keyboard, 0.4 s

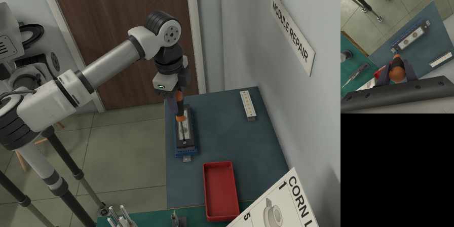R -68 541 584, 0 100 0, 40 0 92, 33. Camera 759, -11 70 71, 99 16 0

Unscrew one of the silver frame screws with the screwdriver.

> a2 w1 e49 x10
